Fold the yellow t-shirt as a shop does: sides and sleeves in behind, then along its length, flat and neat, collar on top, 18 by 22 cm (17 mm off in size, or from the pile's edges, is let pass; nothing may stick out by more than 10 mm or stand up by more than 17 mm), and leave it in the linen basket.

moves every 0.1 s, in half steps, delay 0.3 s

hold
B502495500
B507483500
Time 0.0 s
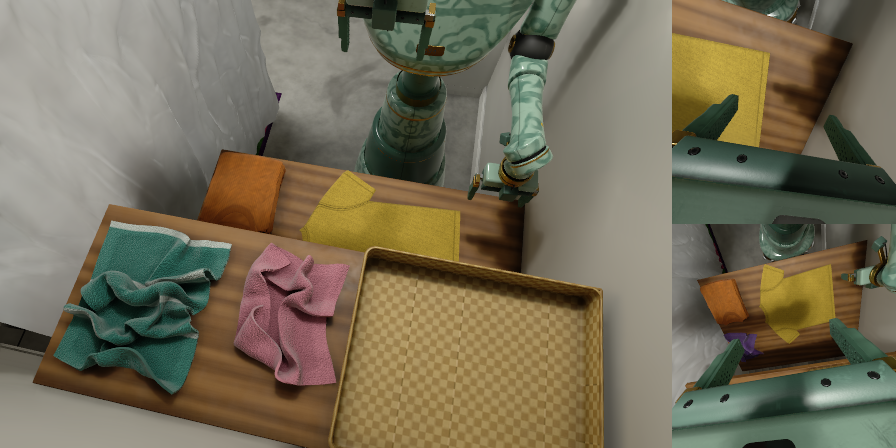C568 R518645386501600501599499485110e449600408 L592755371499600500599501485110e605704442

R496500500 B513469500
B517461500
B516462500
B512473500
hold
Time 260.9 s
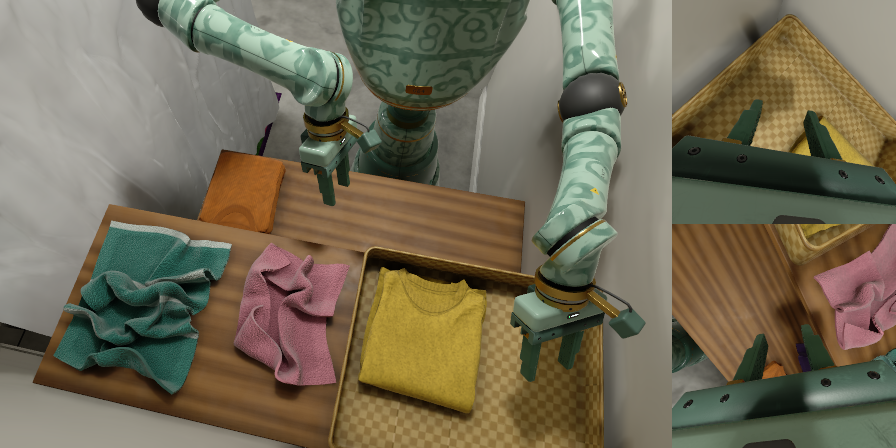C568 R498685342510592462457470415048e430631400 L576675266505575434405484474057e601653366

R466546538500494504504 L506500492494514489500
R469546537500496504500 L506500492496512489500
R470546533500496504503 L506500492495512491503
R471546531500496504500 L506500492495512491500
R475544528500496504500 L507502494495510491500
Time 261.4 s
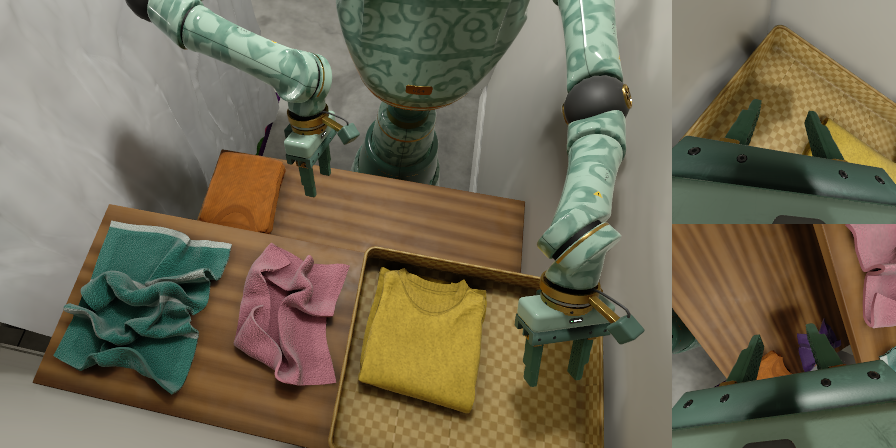C568 R488697352507592462463467413055e422637408 L578675263504571430401493487057e603654366

R478542525500496504500 L504502495497510492500
R480538520501496503500 L504502495496508494500
R488524512
R496508505500498500503
R499498502499500502500 L500500500500502500500
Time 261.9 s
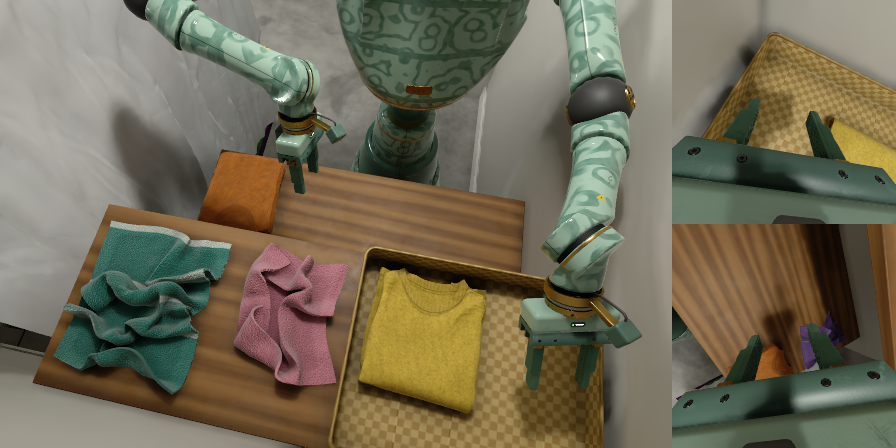C568 R482708358505593463467466412058e418642414 L579676261503568427400500496060e605655366

hold
L502498501500500500500
hold
hold
hold
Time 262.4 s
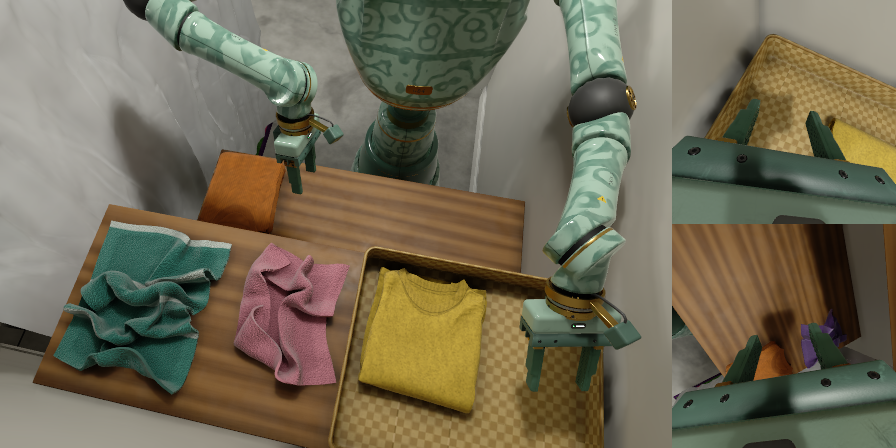C568 R481709359505593463468466412061e417643415 L579676261502568427400500497060e605656366

L499500502 B500497497
B498489489
B496478478
B494469468
B493463461
B493460459
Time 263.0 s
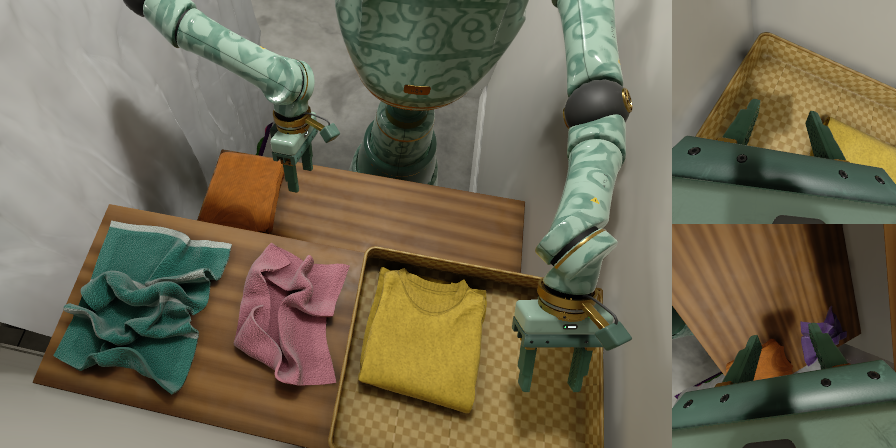C568 R476709362503593463465466413061e412643420 L571676260500568427400499500060e598656366

B493462461
B494470468
B496480478
B499491490
hold
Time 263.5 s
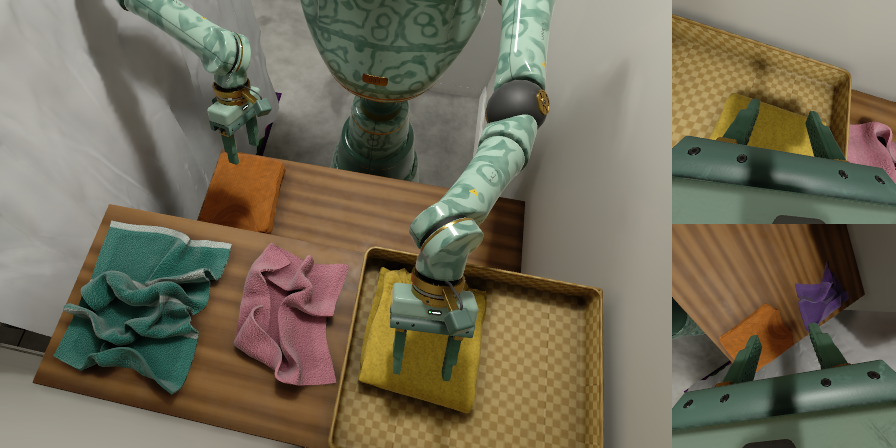C568 R443710378499593462453466418061e390643444 L524676265491568427401500513060e567656365

hold
hold
hold
R497500503
hold
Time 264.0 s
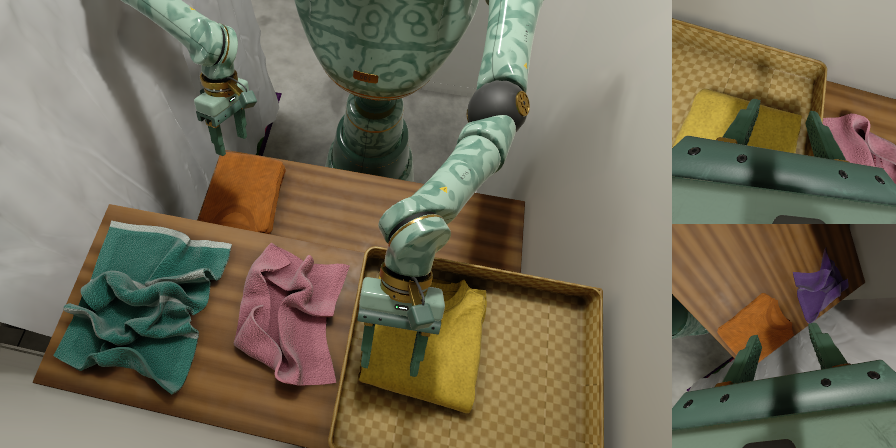C568 R441709380498593462452466419061e388643447 L520676266489568428401500515060e564656365

hold
hold
hold
hold
L502502501
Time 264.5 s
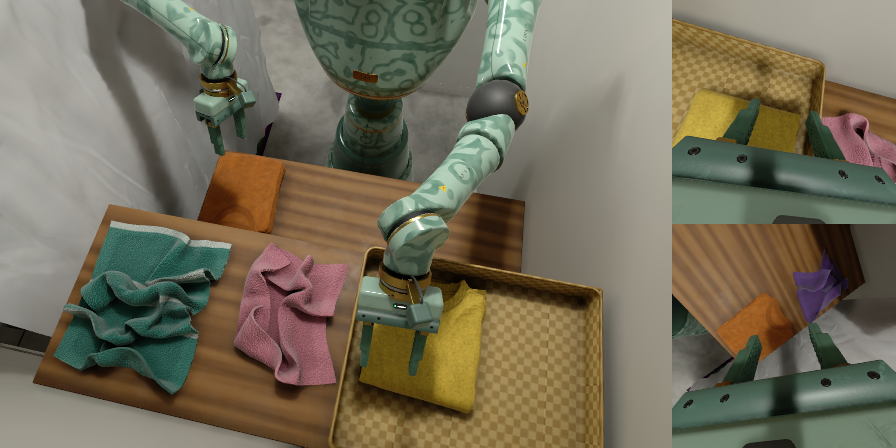C568 R441709380498593462452466419061e388643447 L519676266489568428401500515060e563656365

L505508498500502500500
L508512497500504500500
L510514498500504500500
L508516497502504501500
L506518496502506501497
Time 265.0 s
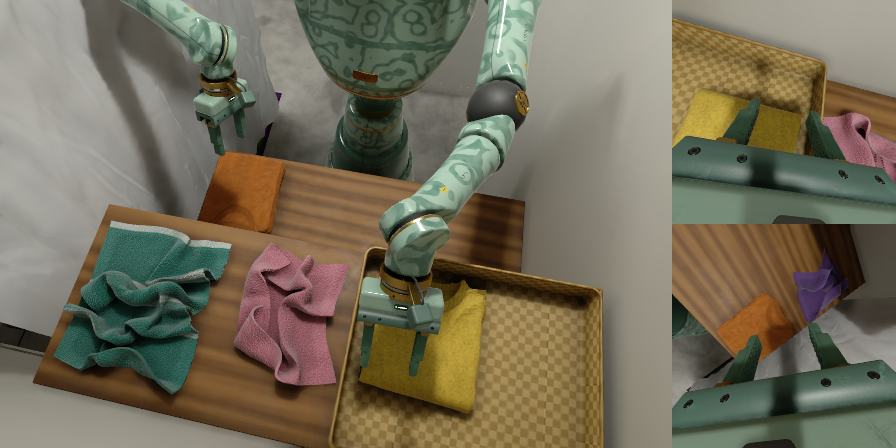C568 R441709380498593462452466419061e388643447 L520677266488568428401500516060e564657365

L506520496500506500500
L505522498501504498500
L503514499
L502504501500502500500
hold
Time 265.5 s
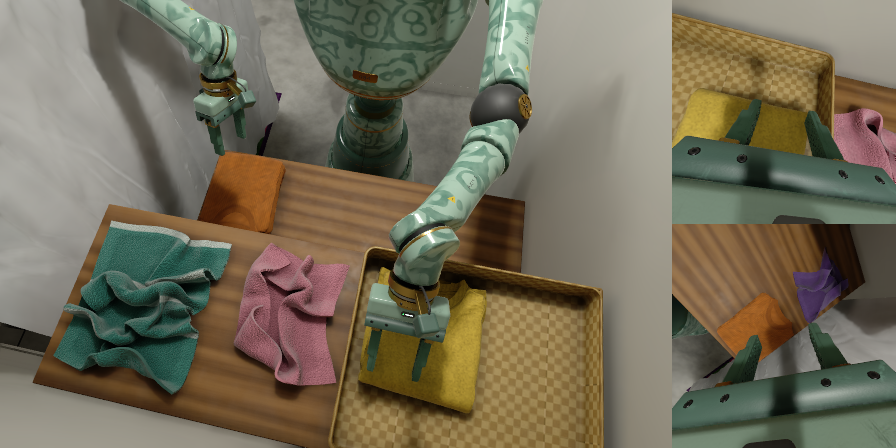C568 R441709380498593462452466419061e388643447 L522683264485569429402500520057e566659365

hold
hold
hold
L501510498500502500500
L502520496
L502524496502504501500
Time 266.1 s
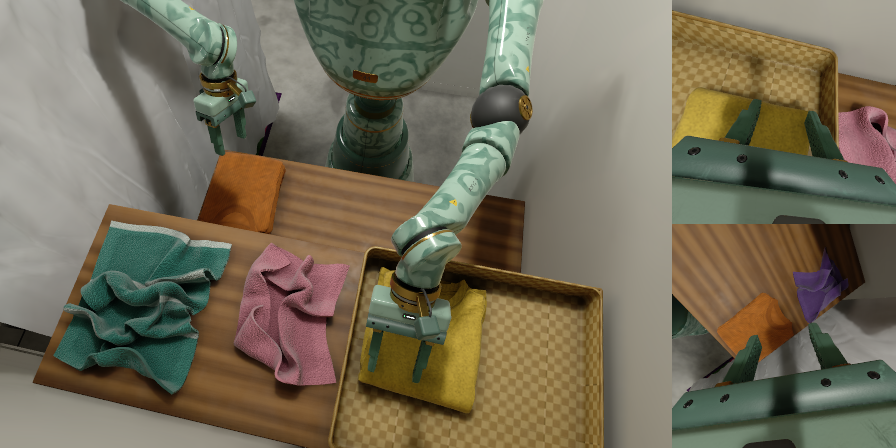C568 R441709380498593462452466419061e388643447 L522683264485569429402500521057e566659365

L502522496
L501522498
L500522500
L500520500500500500497
L500518500500500500496
